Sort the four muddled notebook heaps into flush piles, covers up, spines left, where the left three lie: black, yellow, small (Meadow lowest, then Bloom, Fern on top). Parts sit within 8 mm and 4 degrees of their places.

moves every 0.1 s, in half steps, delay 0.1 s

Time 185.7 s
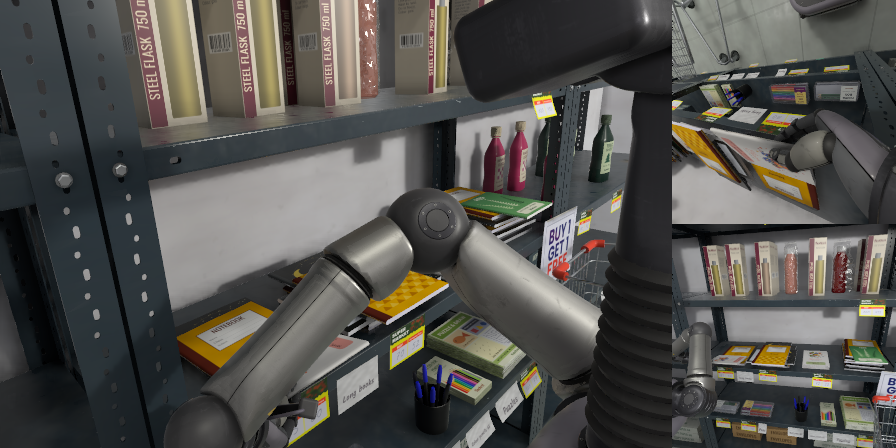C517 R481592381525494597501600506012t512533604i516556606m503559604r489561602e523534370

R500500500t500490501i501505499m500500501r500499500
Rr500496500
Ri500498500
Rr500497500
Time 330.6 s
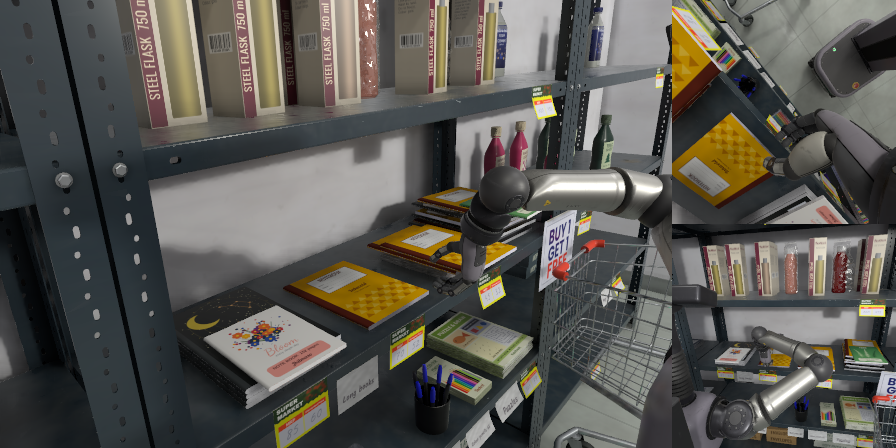C517 R545579445437545564531589468027t513520604i518559605m503559605r489560602e634552434

R629508628494502493500
R622508620496504494500
R611508610496502494500
R600508599498502495500
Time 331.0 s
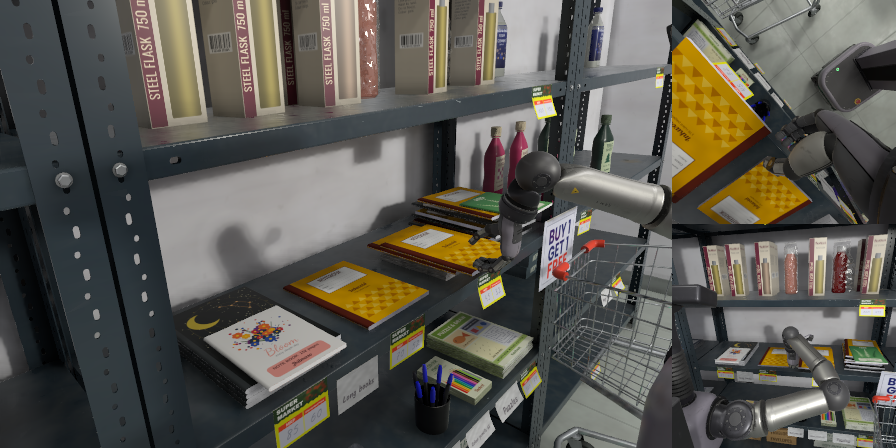C517 R568580467439549562534587464027t513520604i518559605m503559605r489560602e651563431

R584508585498502495500
R570508569
R551510551499502497500
R535510532
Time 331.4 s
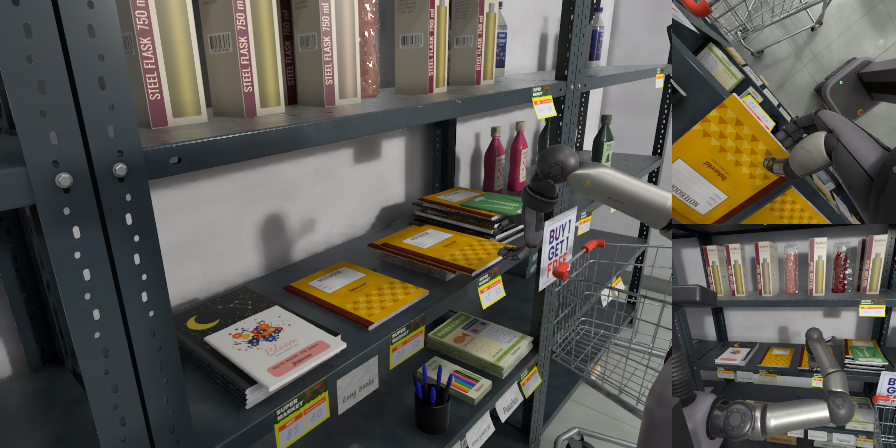C517 R583582481441552561536585462027t513520604i518559605m503559605r489560602e657568428

R517508517
hold
hold
hold
